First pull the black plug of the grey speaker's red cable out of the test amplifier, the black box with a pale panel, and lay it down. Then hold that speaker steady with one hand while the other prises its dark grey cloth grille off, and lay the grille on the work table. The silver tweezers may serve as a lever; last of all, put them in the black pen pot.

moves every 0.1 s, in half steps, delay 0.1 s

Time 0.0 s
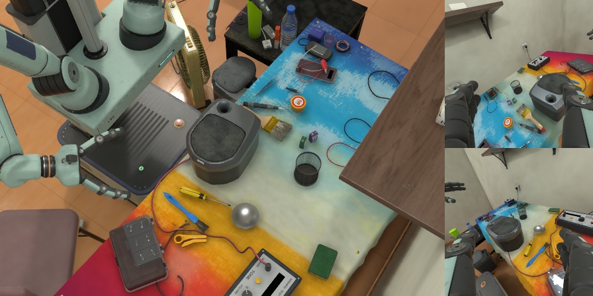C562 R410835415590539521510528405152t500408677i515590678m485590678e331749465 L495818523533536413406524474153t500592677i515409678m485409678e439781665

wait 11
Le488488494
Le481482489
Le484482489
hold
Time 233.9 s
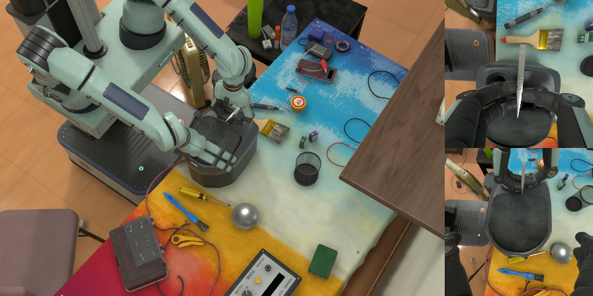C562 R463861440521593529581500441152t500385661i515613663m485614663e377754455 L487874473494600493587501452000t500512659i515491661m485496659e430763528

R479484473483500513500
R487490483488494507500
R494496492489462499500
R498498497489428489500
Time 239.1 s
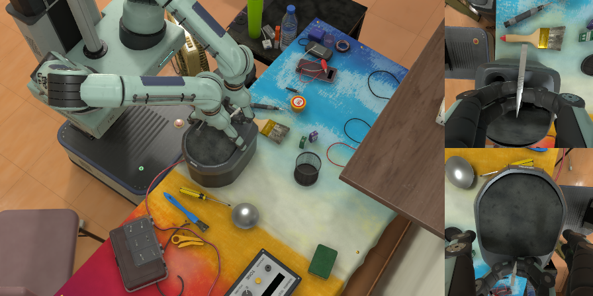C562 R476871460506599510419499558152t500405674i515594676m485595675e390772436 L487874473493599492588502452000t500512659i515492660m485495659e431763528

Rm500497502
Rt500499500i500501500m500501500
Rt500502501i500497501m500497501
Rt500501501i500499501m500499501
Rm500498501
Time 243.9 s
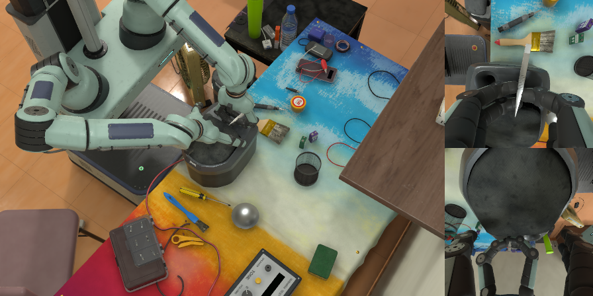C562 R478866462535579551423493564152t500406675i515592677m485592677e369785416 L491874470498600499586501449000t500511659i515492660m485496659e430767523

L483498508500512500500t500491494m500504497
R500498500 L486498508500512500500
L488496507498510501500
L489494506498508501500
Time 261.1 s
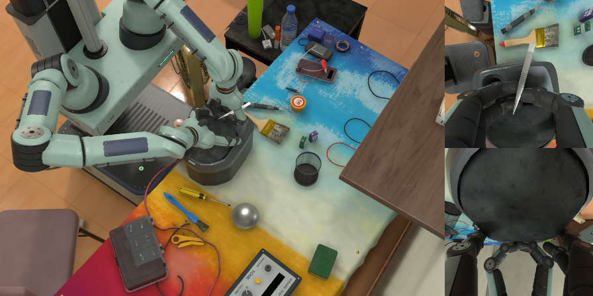C562 R476871463541572557423494563131t500422682i515589679m485561678e364796408 L484874474499600499579500439000t500510658i515493661m485496659e425763527

Rt500479491i500506496 L495494504
Rt500491496i500501499 L498494501i500509496m500505496
Rt500502501i500498502
Rt500506503i500497503
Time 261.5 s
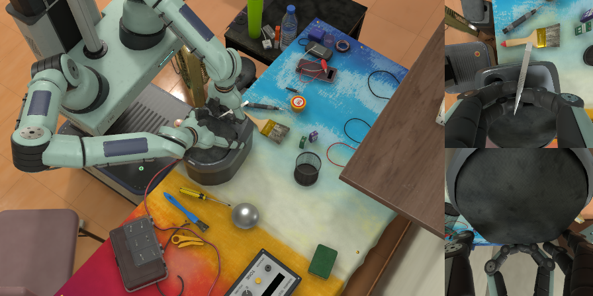C562 R476871463540572557423493563152t500400673i515594675m485561678e364796408 L483873475499600499579500439000t500510658i515492661m485496659e424763527

Rt500507503i500497502 L500500500
R500500500502500499500 L500498500t500493496i500507497m500503498
R500500500502500496500 L500496500t500494496i500506497
R499500498502500496500 L500494500
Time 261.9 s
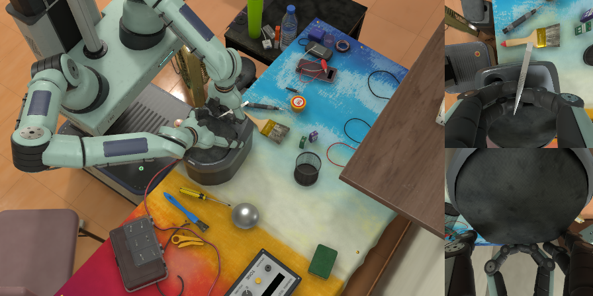C562 R476871463541571558423493563146t500407676i515591677m485561678e363797408 L483873475499600499579500439000t500510658i515493661m485496659e425762527

Ri500499501
Ri500498501 L500498500498500501500t500493496i500507497
Ri500497502m500499500 Lt500492495i500508496m500504497
Ri500496502 Lt500491494i500509495m500505497
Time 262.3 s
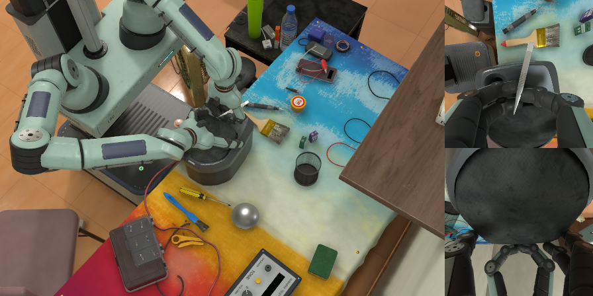C562 R475871463542570558423494563146t500408676i515591678m485561678e363797407 L483873474499600499579500439000t500510658i515493661m485496659e425762527

Rt500499498i500499501
Rt500498498i500500499m500499500
Ri500499499
Rt500502500
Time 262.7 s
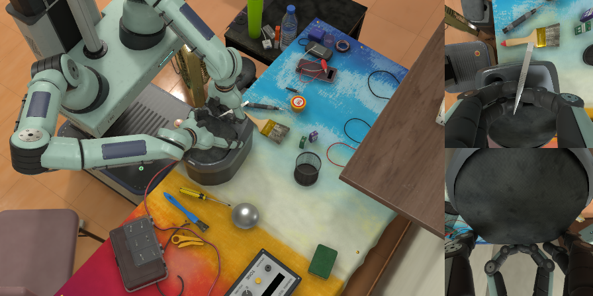C562 R475871463542570558423494563147t500407675i515591678m485561678e363798407 L483873474499600499579500439000t500510658i515493661m485496659e425762528

Rt500504501 Lt500493495i500508496m500503498
Rt500504501 Lt500494497i500507497m500502499
Rt500504501 Lt500494496
Rt500504501 Li500507496
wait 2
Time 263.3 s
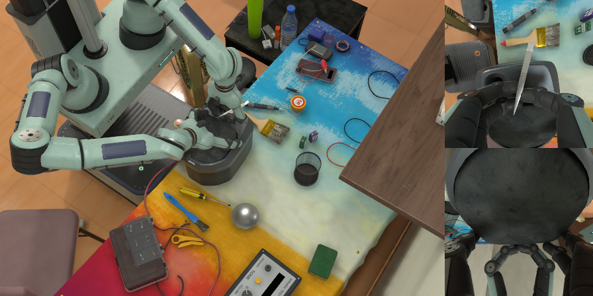C562 R475871463542570558423494563140t500413676i515590677m485560678e363798407 L483873474499600499579500439000t500510658i515493661m485496659e425762528

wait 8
Rt500506500i500496501m500501500
Rt500506501i500493502
Rt500506501i500491502
Rt500508501i500490502
Ri500488503 Lt500493496i500508495m500502499
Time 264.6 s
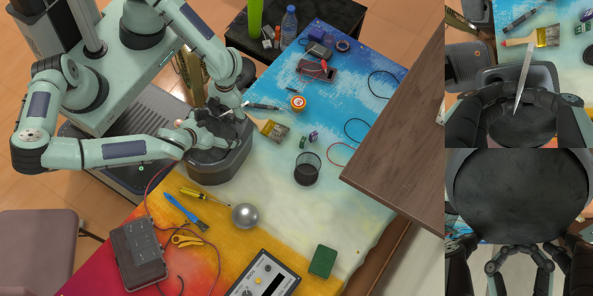C562 R475871463542570558423494563134t500418677i515587677m485561678e363798407 L483873474499600499579500439000t500510658i515493661m485496659e425762528

Ri500485504 Li500509495m500503499
Ri500483504 Lt500491495i500510494m500504498
Ri500483504 L498496501t500491494
R500498500 Lt500490494i500511494m500505497
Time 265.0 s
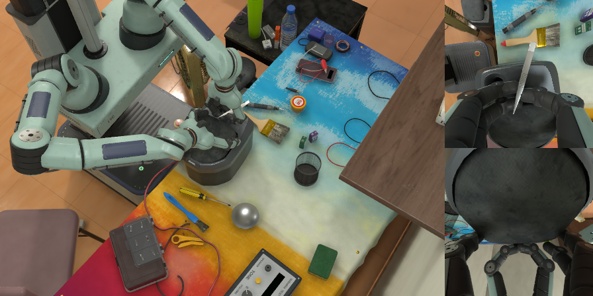C562 R475871463542570558423494563130t500420676i515585678m485561678e363798407 L483873474499600499579500439000t500510659i515493660m485496660e425762527

hold
hold
hold
hold
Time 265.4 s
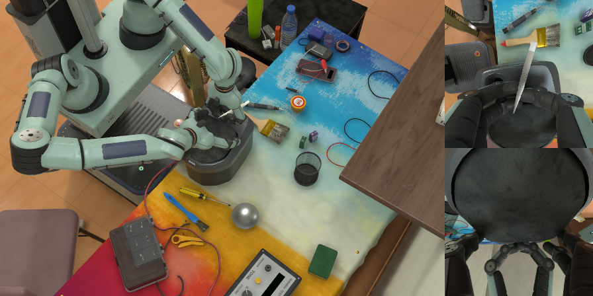C562 R475871463542570558423494563130t500420676i515583678m485561678e363798407 L483873475499600499579500439000t500510659i515494660m485496661e425762527

hold
hold
hold
hold
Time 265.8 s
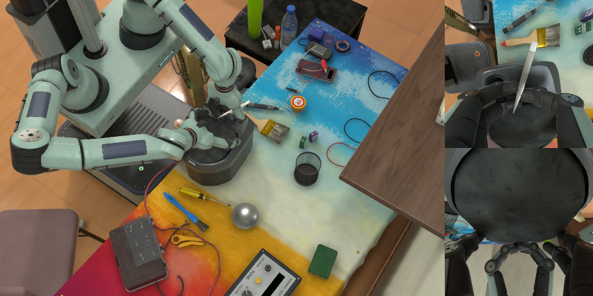C562 R475871463542570558423494563130t500420676i515583678m485561678e363798407 L483873475499600499579500439000t500510659i515494660m485496661e425762527

hold
hold
hold
hold
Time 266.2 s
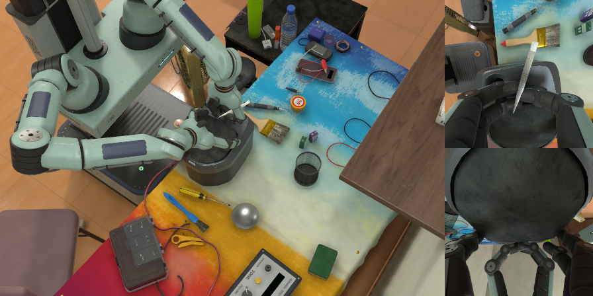C562 R476871463542570558423494563130t500420676i515583678m485561678e363798407 L483873475499600499579500439000t500510659i515494660m485495661e424762527

Li500509495m500506495
Rt500508505i500499502
Rt500509505i500494504
Rt500510505
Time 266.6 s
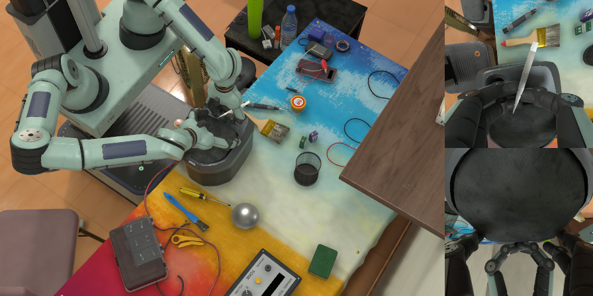C562 R476871463542570558423494563130t500421679i515585679m485561678e362797407 L483873475499600499579500439000t500510659i515494660m485495661e425762527

Rt500510504i500494504
Rt500510504i500495503
Rt500510504i500497502
Rt500507503i500498501
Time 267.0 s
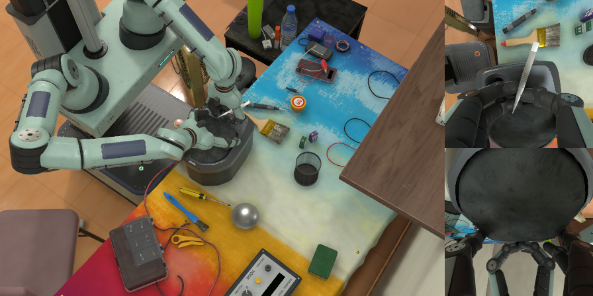C562 R476871463542570558423495563129t500423681i515588680m485561678e362797407 L483873475499600499579500439000t500510659i515494660m485495661e425762527

hold
hold
hold
hold
Rt500498501i500499499
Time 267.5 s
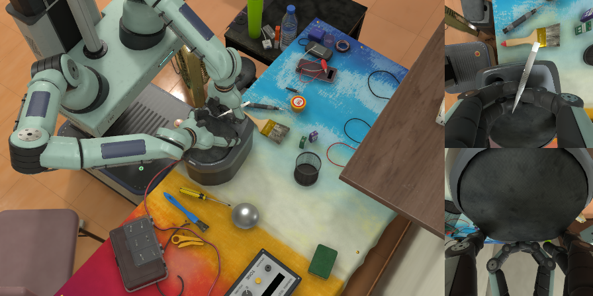C562 R476870463543570557423495563130t500423682i515590679m485561678e362797407 L483873475499600499579500438000t500510659i515494660m485495661e425762527

Rt500503502i500502498
Rt500505503i500503498
Rt500504502i500499499
Rt500500501i500495501m500498500
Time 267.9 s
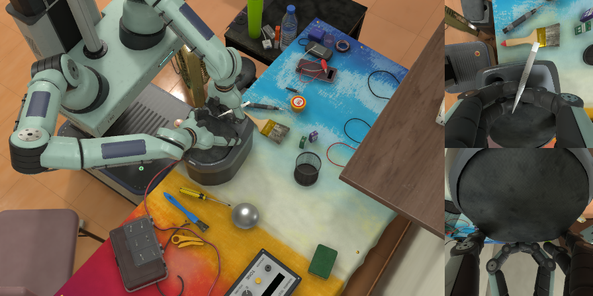C562 R476870463543570557423495563134t500421683i515592677m485562678e362797407 L483873475499600499579500439000t500510659i515494660m485495660e425762528

Rt500494498i500496502
hold
Rt500493496i500498502m500500501
Ri500496503
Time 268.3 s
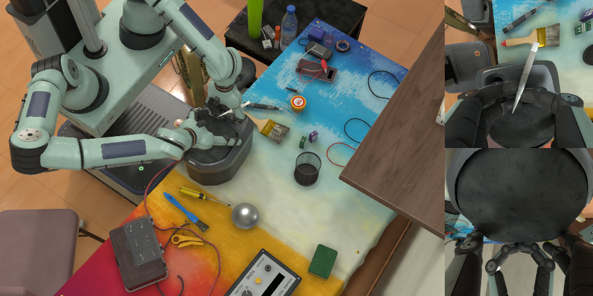C562 R476871463542570558423494563138t500415681i515590678m485560678e362797407 L483873475499600499579500439000t500510659i515494660m485495660e425762528

Rt500495498i500495503m500501501
Rt500497499i500494503 Lt500492495i500508497
Ri500493503 Lt500493496i500506497m500504497
Ri500495501m500499500 Lt500492495i500507497m500505497
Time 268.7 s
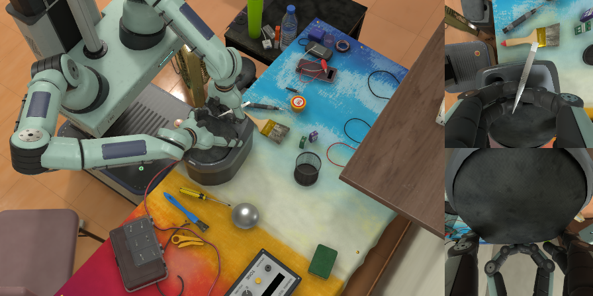C562 R475871463541570558423494563142t500410679i515588680m485561679e363798407 L483873474499600499579500439000t500510659i515494660m485496660e425762528

Rt500499497i500499498m500524500
Rt500498498i500503497m500525500 Li500508497
Rt500494496i500508496m500525498
Rt500492496i500512494m500517495
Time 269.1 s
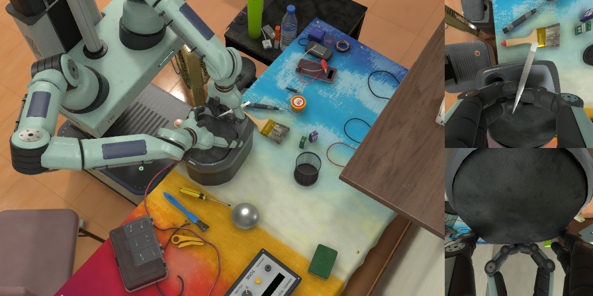C562 R476871463542570558423494563152t500408676i515590677m485585679e363798407 L483873475499600499579500439000t500510659i515494660m485496660e425762528

Rt500490495i500512494m500516493
Rt500489493i500511493m500516491
Rt500488492i500510493m500514491
Rt500488491i500510492m500512491
